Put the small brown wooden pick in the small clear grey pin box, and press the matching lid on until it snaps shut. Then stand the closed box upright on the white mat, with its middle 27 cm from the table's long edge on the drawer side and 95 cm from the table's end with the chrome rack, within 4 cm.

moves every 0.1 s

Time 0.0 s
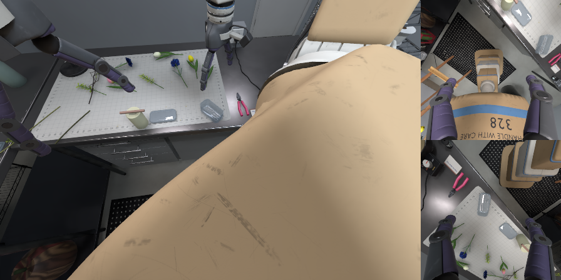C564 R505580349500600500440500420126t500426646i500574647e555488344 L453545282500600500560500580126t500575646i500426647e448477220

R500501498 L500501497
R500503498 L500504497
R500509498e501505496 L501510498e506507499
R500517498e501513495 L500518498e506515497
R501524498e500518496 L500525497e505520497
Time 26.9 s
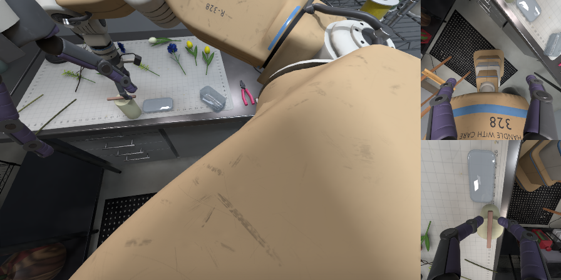C564 R422602349493600498516499401025t500479646i500520647e478525326 L454545282500600500560500580126t500575646i500426647e451475218

R502505498501500500500t500502500i500497499
R503507498i500501500
R503508498i500503501
R503508498
R502508498
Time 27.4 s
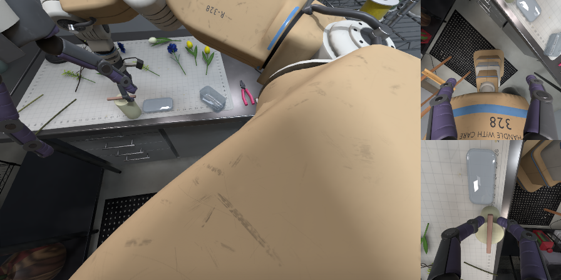C564 R422605349493600499516500401022t500480646i500519646e478526327 L454545282500600500560500580126t500575646i500426647e451475218

R502507499
R502505499
R502504498
hold
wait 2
R502501498t500502499i500497499
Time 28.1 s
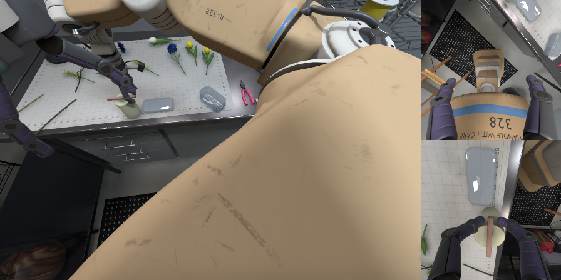C564 R422607349493600499516500401022t500480646i500519646e478528327 L454545282500600500560500580126t500575646i500426647e451475218

Rt500506498i500492497
Rt500504500i500495500
R502501498
Rt500502502i500499502
Rt500503501i500497501
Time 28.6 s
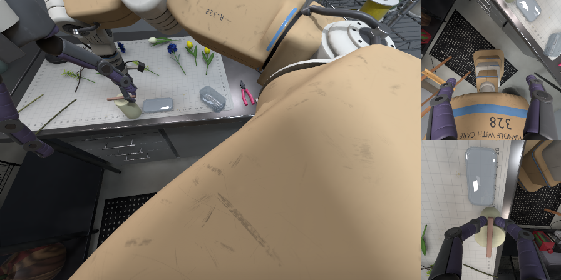C564 R422607349493600499516500401012t500485646i500514647e478528327 L454545282500600500560500580126t500575646i500426647e451475218

Rt500504500i500496500
Rt500506500i500495500
Rt500503499i500496499
Rt500507497i500489495
Rt500511494i500482491
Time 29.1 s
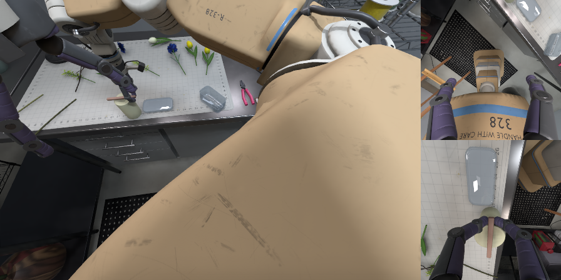C564 R422607349493600499516500401007t500488646i500511647e478528327 L454545282500600500560500580126t500575646i500426647e451475218

Rt500513494i500480490
Rt500513494
hold
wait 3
R502499498
R502497498
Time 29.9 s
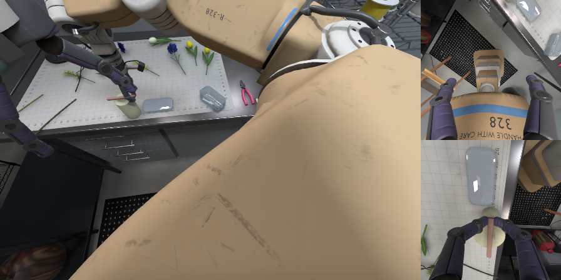C564 R422607349493600499516500401005t500489646i500511646e478528327 L454545282500600500560500580126t500575646i500426647e451475218

R502495497
R502493497
R502492498
R502492498
R502494498
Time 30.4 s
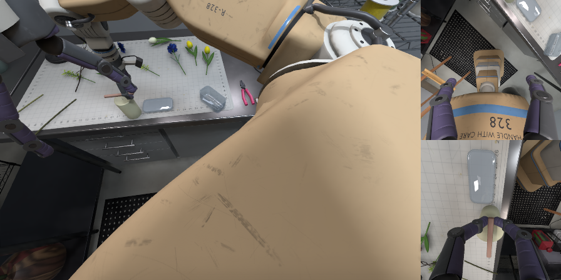C564 R422603349493600499516500401005t500489646i500511646e479525327 L454545282500600500560500580126t500575646i500426647e451475218

R502496498
R502498498
hold
hold
R504500498
R505499499500501500500
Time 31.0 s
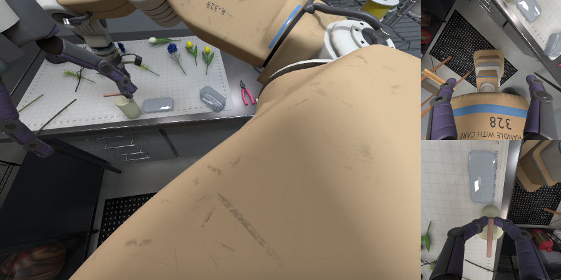C564 R423602349493600499516500401005t500489646i500511646e479524327 L454545282500600500560500580126t500575646i500426647e451475218

R507499499500502500500
R509500499500502499500
R512500500500503499500
R514500502500503499500
R516499502500504500500
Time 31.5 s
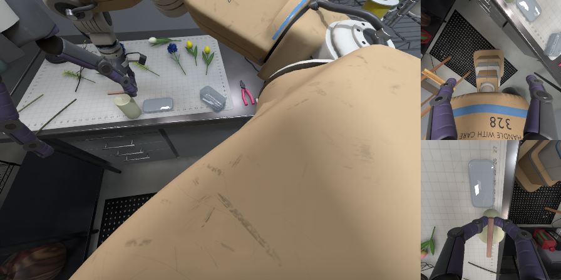C564 R427601350494600499511500401005t500489646i500511646e482522332 L454545282500600500560500580126t500575646i500426647e451475218

R518498502500505500500
R520497503500505499500
R521497503500506499500
R523498502500507499500
R524498502500507499500
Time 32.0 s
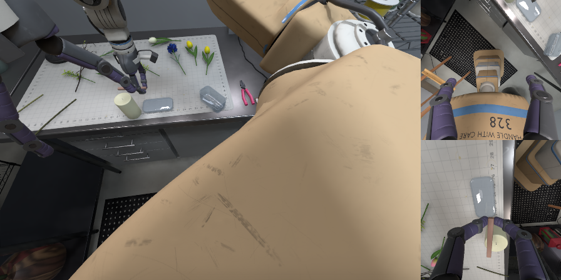C564 R437600353495600500501500400005t500489646i500511646e492519342 L454545282500600500560500580126t500575646i500426647e450475218

R525499502500507499500e520489513
R527500502500508498500e520488511
R528500502499508498500e520491511
R529501502499509497500e520495511
R530501502499509497500e520494510
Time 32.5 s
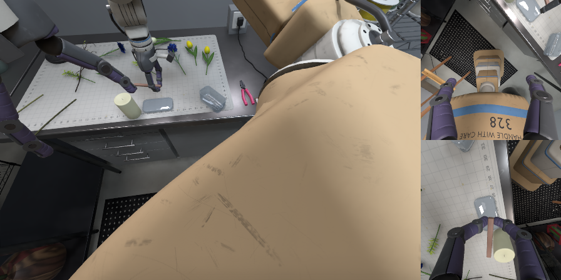C564 R451599355497600501486500401005t500489646i500511646e504516350 L454545282500600500560500580126t500575646i500426647e450475218

R532501501498510497500e521490508
R533502500498510496500e521491507
R533503500498510496500e521495507
R533504501498510496500
R531504502498509496500
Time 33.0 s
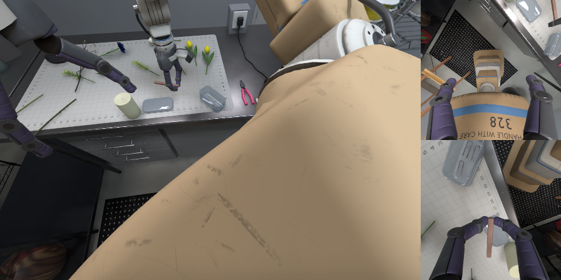C564 R468600356503600497468499405005t500489646i500511646e516514356 L453545282500600500560500580126t500575646i500426647e450475218

R531505501498510496500
R531505499498510496500
R530505499498509496500e519495503
R529506500499509496500e518493502
R528506500499509497500
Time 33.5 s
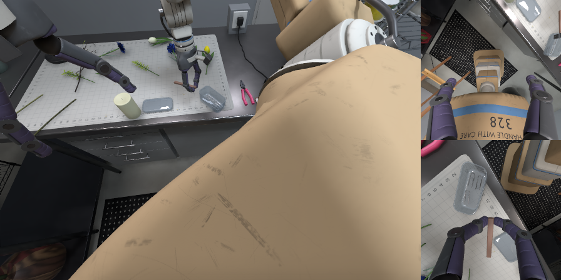C564 R484603357508599493451498413005t500489646i500511646e528514359 L453545282500600500560500580126t500575646i500426647e450475218

R527507499498509497500
R526507498498508497500
R525507497499507497500
R524507497499507497500
R522507497499507497500
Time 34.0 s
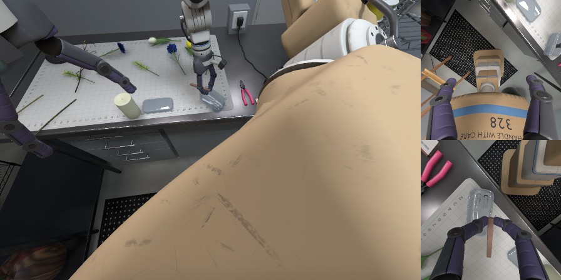C564 R498606357512599489439499421005t500489646i500511646e538518361 L453545282500600500560500580126t500575646i500426647e450475218

R519507498499506497500
R517506498499505498500
R515505497499505498500
R513504496500504498500
R510503496500503499500
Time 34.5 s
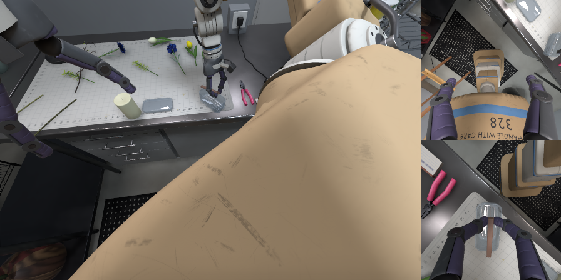C564 R507609356515598486432500427005t500489646i500511646e544521362 L453545282500600500560500580126t500575646i500426647e450475217

R508503497500502499500
R505502498500502499500
R503502498
hold
hold
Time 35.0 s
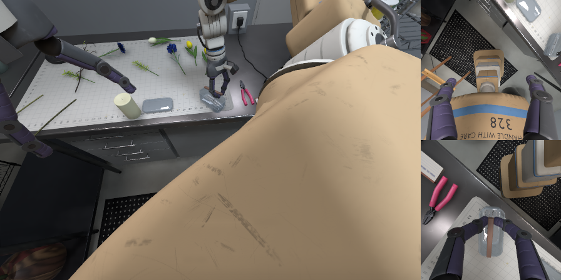C564 R509610356515598486429501429005t500489646i500511646e546521362 L453545282500600500560500580126t500575646i500426647e450475218

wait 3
R499500499
R498500499
hold
hold
R500501499
hold
R500501499
